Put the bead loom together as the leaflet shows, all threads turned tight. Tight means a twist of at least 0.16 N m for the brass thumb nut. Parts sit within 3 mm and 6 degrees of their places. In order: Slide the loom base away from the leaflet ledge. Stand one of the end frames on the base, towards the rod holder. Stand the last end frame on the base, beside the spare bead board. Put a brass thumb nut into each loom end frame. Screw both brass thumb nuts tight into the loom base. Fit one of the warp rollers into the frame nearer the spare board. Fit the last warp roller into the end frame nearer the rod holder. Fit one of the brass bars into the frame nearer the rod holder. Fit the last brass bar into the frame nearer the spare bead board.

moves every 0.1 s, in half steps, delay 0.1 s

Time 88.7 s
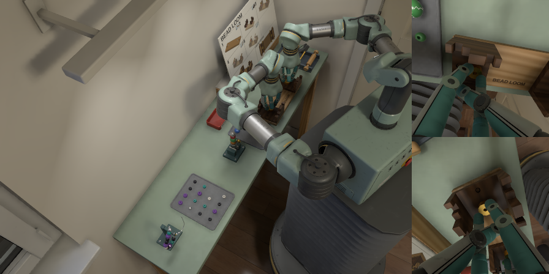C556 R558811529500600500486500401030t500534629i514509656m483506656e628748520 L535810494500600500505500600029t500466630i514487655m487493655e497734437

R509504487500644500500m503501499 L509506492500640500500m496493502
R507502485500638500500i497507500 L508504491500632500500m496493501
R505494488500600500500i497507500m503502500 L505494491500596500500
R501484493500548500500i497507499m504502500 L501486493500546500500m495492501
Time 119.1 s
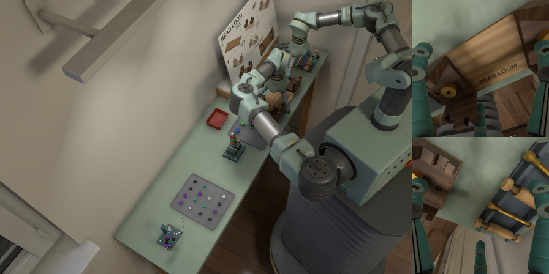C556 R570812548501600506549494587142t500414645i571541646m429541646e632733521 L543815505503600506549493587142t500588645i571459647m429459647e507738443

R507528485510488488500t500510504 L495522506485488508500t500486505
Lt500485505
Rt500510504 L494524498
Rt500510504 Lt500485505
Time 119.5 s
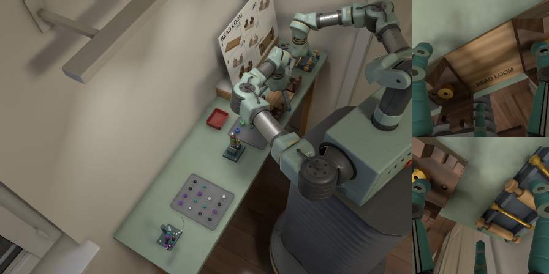C556 R569812547500600506547494588142t500416646i571541646m429541646e632732522 L544815506504600507547492588142t500585645i571459647m429459647e508739444

Rt500510504 Lt500485505
Rt500510504 L492524494t500485505
R508520497510498488500t500511503 L494514495484498510500t500484505
R507508495510502488500t500511503 L497502495484502510500
R504492495510506488500 L500486497485506508500
R500478494511508491500t500511504 L505476497486508507500t500483505
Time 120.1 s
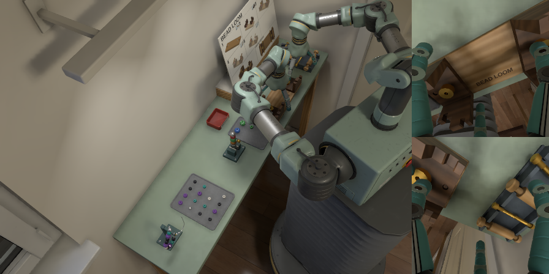C556 R569812547503600506549494587142t500417646i571541646m429541646e632732522 L543814507502600504549495587142t500583646i571459647m429459647e509737444

R495474496511510493500 L508474494489512507500
R491476495510512495500 L511478491493514505500t500490503
R492484494505510497500t500495498 L509486492497512503500t500508498
R495498496503508497500t500492497 L505498494t500513497
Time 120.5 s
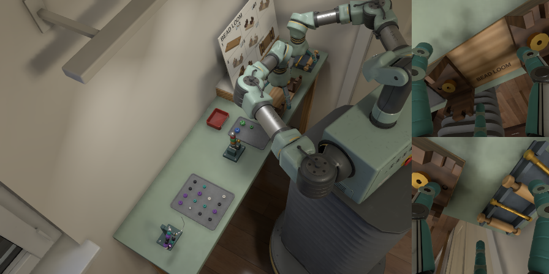C556 R568808547506599510554489583142t500426649i571541646m429541646e630729521 L545811506500600500555500584139t500569651i571459647m429459647e512734446

R500514500501504498500t500492497 L501516493t500512496
R503528505 L495528490
R506536508 L493536486t500503499
R508540509t500499500 L489540482
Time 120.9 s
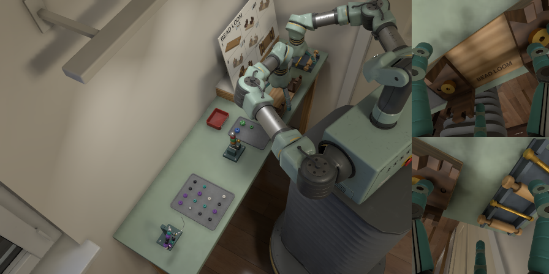C556 R569811548506599509555489582142t500417646i571541646m429541646e629730521 L545813506500600501556499583142t500583646i571459647m429459647e511736445

R511540509501496498500 L489538485496496502500
R510538506504492495500 L489534491493492502500
R511534499505486494500t500504502 L491528498490486505500t500492503
R511530493508482491500t500506503 L489524504489482507500t500490504
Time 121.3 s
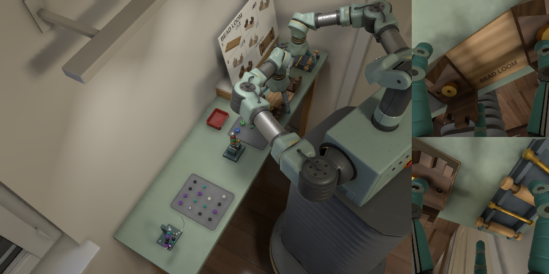C556 R569812549502600507554493584142t500413644i571541646m429541646e630733521 L544815504503600505554494584142t500589644i571459647m429459647e507738443

R512530486509482489500t500508504 L489522509488480508500t500488504
R511528481509480489500t500509504 L488522514487480510500t500488505
R511530481t500509504 L488524511487482510500t500488504
Rt500509503 Lt500489504
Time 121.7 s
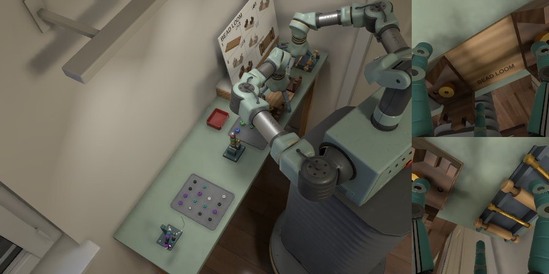C556 R568812548500600507549494587142t500417646i571541646m429541646e632732522 L544815505504600506549492587142t500584646i571459647m429459647e508738443

L487526502
hold
Lt500491504
hold
R516526490507490485500 L487520500484490510500
R513516490507494485500 L489510501484494510500
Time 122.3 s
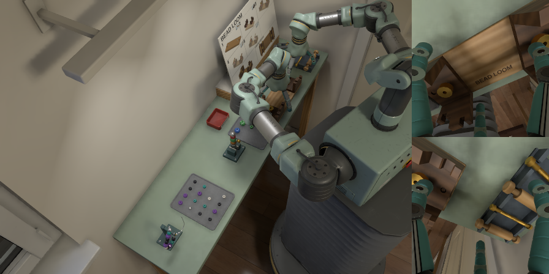C556 R568812548500600507549494587142t500418647i571541646m429541646e632732522 L544814506504600507549492587142t500582647i571459647m429459647e508738443

R512502489507498485500 L493496502484498510500
R508486488509500487500 L497482503485502511500t500491503
R502478488509502489500 L502474501488504511500
R495476493508506494500t500505502 L505474497491508508500
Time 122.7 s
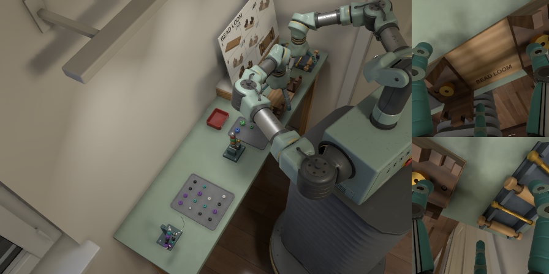C556 R570811547505600508552491585142t500421648i571541646m429541646e631730521 L544812507501600502552497586142t500577649i571459647m429459647e510735445

R491480495505510497500t500501500 L508482494495510503500t500497501
R494490495t500496499 L504492493t500506498
R497506497t500495498 L501508493499504502500t500508497
R502520501 L498522493
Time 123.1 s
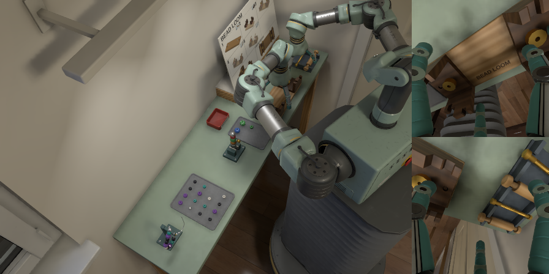C556 R568809547506599510555488582142t500420647i571541646m429541646e629729521 L545811506500600500556500583142t500578648i571459647m429459647e512734446

R506534505t500498499 L496534489
R508538509 L493540486
R511540509501498498500 L490540484499498502500
R510538506503494497500 L489536488496494502500
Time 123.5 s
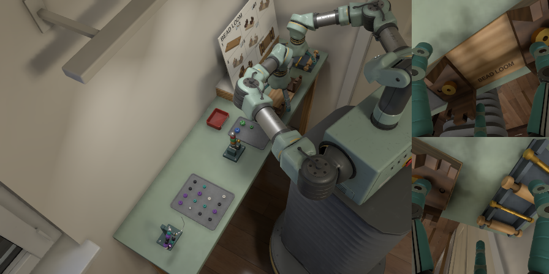C556 R569811548504600508555491583142t500415645i571541646m429541646e630732521 L544814505501600503556497583142t500586644i571459647m429459647e510736445

R510536503505490494500t500504502 L490530494492488503500
R511532496506484492500t500506503 L490526499489484504500t500492504
R512530489508482491500 L489524507489482507500t500490505
R513528482509480489500t500509504 L490522512488480508500t500489505
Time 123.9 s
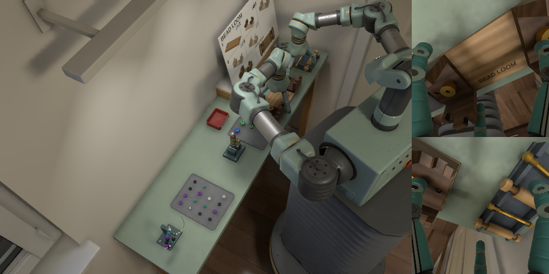C556 R569812549501600507551494586142t500412644i571541646m429541646e631733521 L544815504504600505552493585142t500588644i571459647m429459647e507738443

R511528481t500511504 L488522514487480510500t500488505
R511530483508486488500t500511504 Lt500488505
Rt500510504 Lt500487505
Rt500509504 Lt500487504
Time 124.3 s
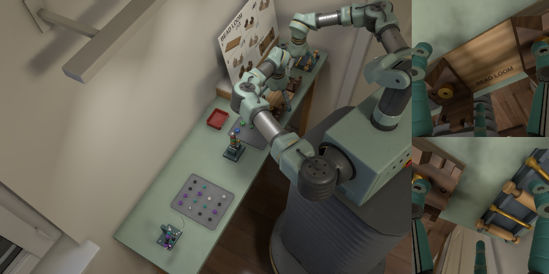C556 R568812548500600507549494587142t500417646i571541646m429541646e632732522 L544815506504600506548493587142t500585646i571459647m429459647e508738444

Rt500509504 Lt500487504
Lt500487504
R518530492 Lt500487504
R515520492509492487500t500509503 L490514497484496510500
R514508493509496487500t500510503 L493502496484500510500t500486505
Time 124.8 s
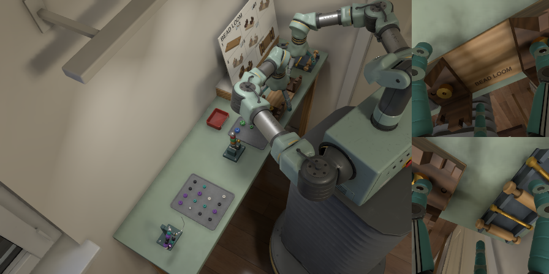C556 R568812548499600507549495587142t500417647i571541646m429541646e632732522 L544815506504600506548492588142t500584646i571459647m429459647e508738444

R511492491509500487500 L497488497485502511500
R506478490510502488500 L500474497487504510500
R505468494509502489500 L502468491489504507500
R501460498508502494500 L503464487493506505500
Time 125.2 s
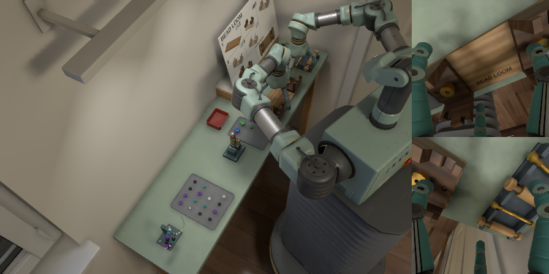C556 R570810547504600508552491585142t500423649i571541646m429541646e631729522 L544812507501600502551498586142t500575649i571459647m429459647e511734445

R498452499t500496498 L500464487t500505498
R498446499503502500500t500498497i496497500m504497500 L498468490499502502500t500510497
R501446498503516503500t500506497i489494500m511493500 L498466496t500510497
R503450500502534507500t500509499i490494500m511494500 L500458497t500501498i496503500m503502500
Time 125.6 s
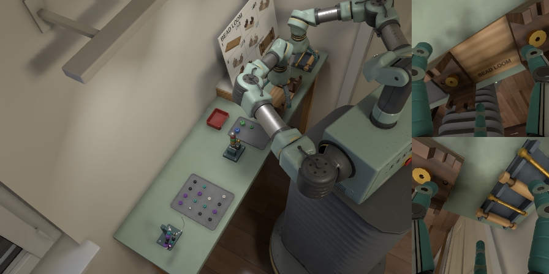C556 R569803548506599510553488584140t500424647i568540647m431540647e632724521 L544807506500600500553500585142t500578648i571459647m429459647e511730445

R508462499505564512500t500509500i490494500m510494500 L501450496506500500500t500490499i489506500m510506500
R513472503506588518500t500506500i490494500m510494500 L501442496513500500500m510506500
R520482504507606522500t500505500i490494500m510494500 L500434494523500501500t500490499i491505499m509505499e460470476
R523488504505614525500t500505500i490494500m510494500 L501426493530500502500t500494499i491506499m509505499
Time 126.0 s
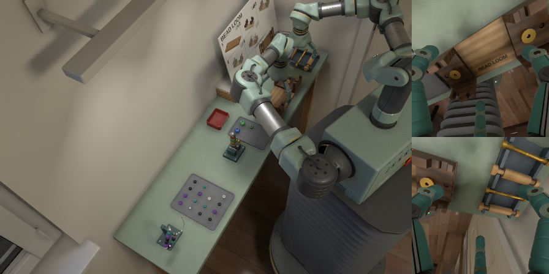C556 R571797548502599512580491559112t500435647i555532647m445531647e637724521 L544799506500600504553497585125t500570647i561464647m439465647e507724444

R526494506504618527500t500506500i490494500m510494500 L499420492536500501500t500495500i490506500m510505500
R526498506502620528500t500507500i490494500m511494500 L501422493538500501500t500495500i490506500m511506500
R526500506499620528500t500508500i490494500m511494500 L498454493536500501500t500494500i489506500m511506500
R528502508498620530500t500508500i490494500m511494500 L500492494534500500500t500493500i490506500m510506500
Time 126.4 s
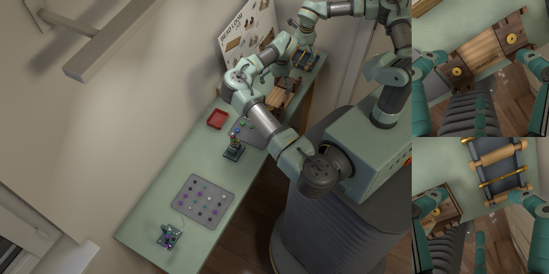C556 R575796550496599514600505495089t500442647i543525647m457525647e645728521 L544786506498597524553480583103t500563647i550471647m450471647e499718438

R528502508495620530500t500508500i490494500m510494500 L500528494530500502500t500492500i489506500m510506500
R528504508492620530500t500508500i489494500m510494500 L501542493526500501500t500492500i490506500m510506500
R526504506491620529500t500511500i490494500m509495500 L502538494520500501500t500491500i490506500m510506500
R526506506488620529500t500512500i495497500m505498500 L501528493514500499500t500491500i490506500m510506500
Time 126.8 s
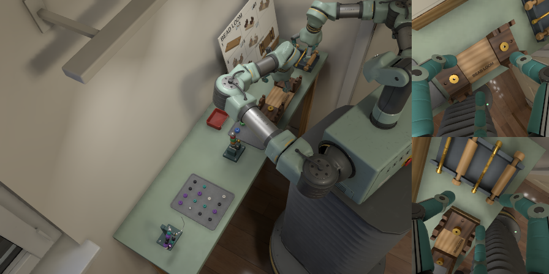C556 R579797552489598516571519433064t500452647i532518647m469518647e653734520 L544790506497591540553467578078t500554647i538478647m462478647e494724435

R526506506487620531500t500512500i496498500m504498500 L501514496508500499500t500490500i490506500m510506500
R526506506486620532500t500509500i499499500m501500500 Lt500488500i495503500m509505500
R526506506483618533500t500503499i493496498m507496498 L500500497t500488500i496502500m504503500
R526508506481618531500t500503500i499499500m501499500 Lt500488500i497502500m503502500
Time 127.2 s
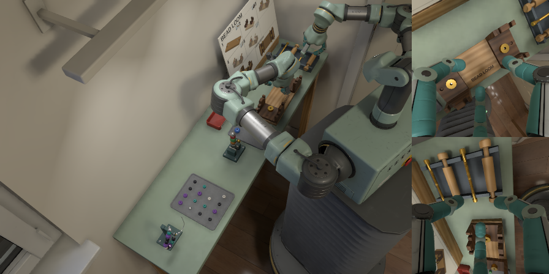C556 R583798553484597518508520402048t500466647i527515647m473516647e660739518 L544793506498589545553463576054t500541647i528484647m473484647e493726434

R526508506480618533500t500504499i496498499m504497499 Lt500499499m503502499
R525508505477618533500t500509498i492495497m508495497 Lt500496498i491505497m509505497
R525510505476616535500t500501500i499500500m501500500 Lt500498500i499500500m501500500
R523510507473616535500t500500501i503502501m496502501 Lt500493499i495503498m505502498
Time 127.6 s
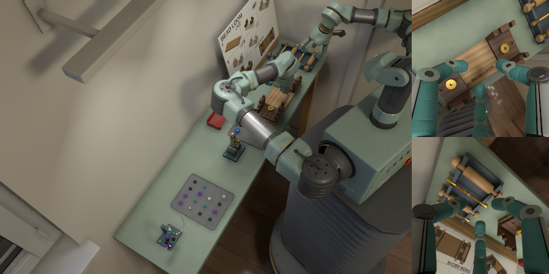C556 R587800555478596519442503419034t500472645i521512645m480512645e666744515 L544793506498589545553463576041t500534645i523487645m478488645e493726434

R523512507473614535500 Lt500490498i491505497m508505497
R520512507470614535500 Lt500500501i502499501m497499501
R520514507467614535500 Lt500498500i498501500m501501500
R518516507467612535500 Lt500503502i507496503m492496503
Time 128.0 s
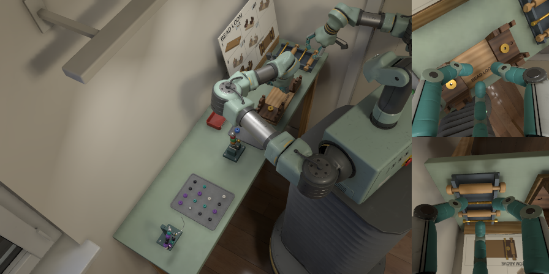C556 R591803557472594520406478473043t500470647i525514646m474514646e671749512 L544793506498589545553463576032t500527645i519489645m481489644e493726434

R513518506469602534500
R507516504472588529500
R503512503478568523500
R500508500483548517500 Lm499499500
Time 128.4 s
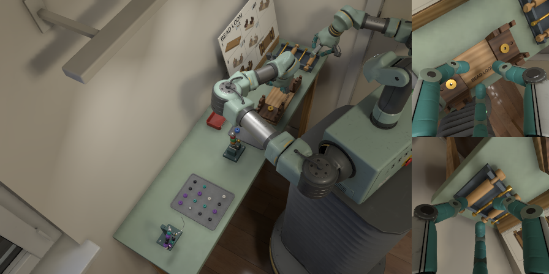C556 R593806558467592521414461532043t500470647i525515646m474515646e674754510 L544793506498589545553463576041t500529647i524486647m475486647e493726434

R498504499489528509500
R498500496496512505500
hold
hold
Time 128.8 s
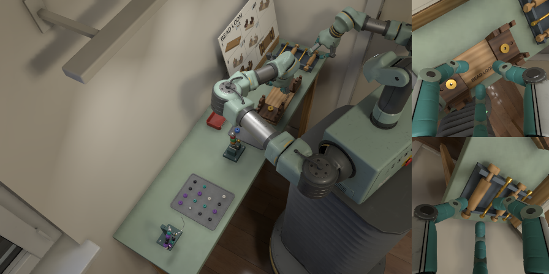C556 R593807558465591521423459549043t500470647i525515646m474515646e674756509 L544793506498589545553463576042t500529647i525486647m475486646e493726434

hold
R496510499
R489524501501500498500
R480542504
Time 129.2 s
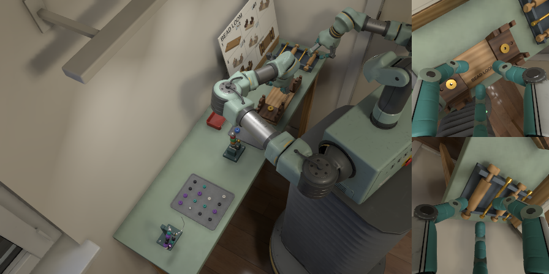C556 R592809558465591521423459548043t500470647i525515646m474515646e673757509 L544793506498589545553463576042t500529647i525486647m475486646e493726434

R478550507
R479548506
R485538505t500505500i497498500m503499500
R490522502t500512500i490494500m510495500
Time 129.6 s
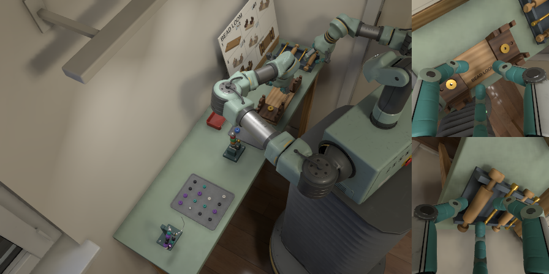C556 R589817560466591522422459548042t500471647i525514646m474515646e669761509 L544793506498589545553463577042t500529647i525486647m475486646e493726434

Rt500512500
Rt500506500i496498500m506497500
Rt500500499i502500500m504496500
Rt500506498i496496498m503496499
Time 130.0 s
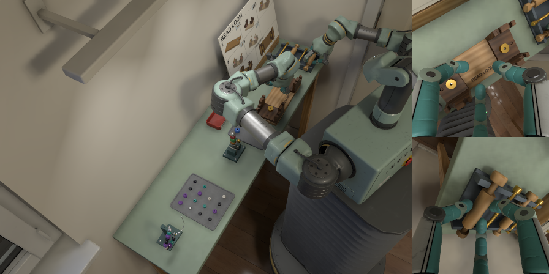C556 R588818560466591522422459548029t500478648i519512647m482512647e668762509 L544793506498589545553463576042t500529647i525486647m475486646e493726434

Rt500509496i491493496m506494496
Rt500511496i489492495m507494495
Ri492493496
Ri494494497m506494497
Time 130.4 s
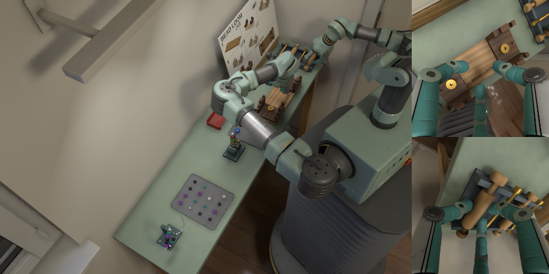C556 R588819560466591522422459548022t500478647i513511645m486511645e668762509 L544793506498589545553463576042t500529647i525486647m475486646e493726434

Rm504494498
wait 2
R500476497 L490494487
R498452496501498498500i497493498 L480488475500500503500
R490418484510486488500 L462480452498498506500
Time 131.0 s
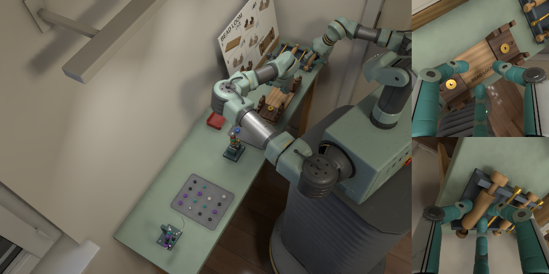C556 R588817560466591522422459548021t500478647i512511645m486511645e668761510 L543793505498589545553463576042t500529647i525486647m475486646e492725433

R476394466518472476500 L447474433495498506500
R452390436530458465500 L432468413494498508500
R430398406537450460500 L423464402494498508500
R413420383537442466500 L418462396494498508500
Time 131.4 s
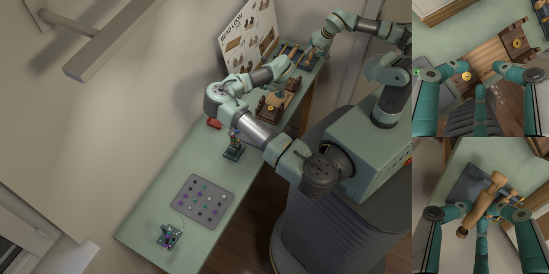C556 R584802555474593527411466530021t500478647i512511645m486511645e664752514 L535789494494590543553467578042t500529647i525486647m475486646e483719424

R406436373531438473500e416460531 L418460396494498508500
R405454368520436483500i498492497m503493498e415468525 L418460396492498509500
R404466366512436486500 L420460397492498509500
R403478364508434488500 L420460397492498509500
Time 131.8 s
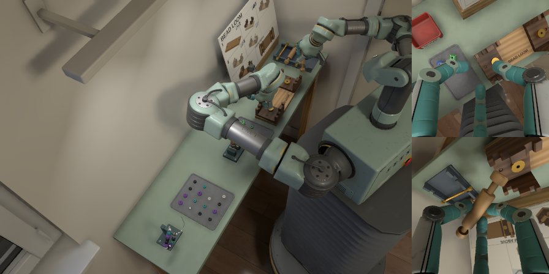C556 R568791534477591535403478492021t500478647i512511645m487511645e650746519 L520782477489591539554472579042t500529647i525486647m475486646e473712408

R400486365506434487500i496494497m504495497 L420462397492498509500
R397494365507434482500 L420462397492498509500
R397500365506436474500 L420462397491498511500
R399512366508442454500e303446479 L420460397491496511500
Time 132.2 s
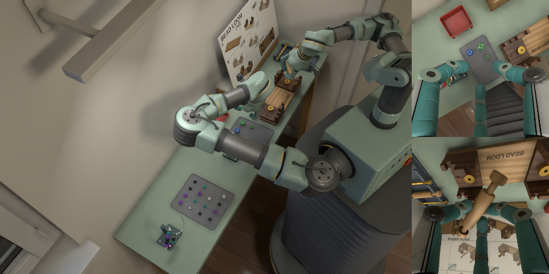C556 R552790512472592529412487455021t500478647i512511645m488511644e629744520 L507776460484592535555478581042t500529647i525486647m475486646e466706389

R402520374511448435500m502494498e274420454 L420460397490496512500
R415532390514454425500e266416426 L420460397488496511500
R429540408513462427500 L420462397488498511500e493484376
R449546430509470440500 L420462397488498511500e499494375
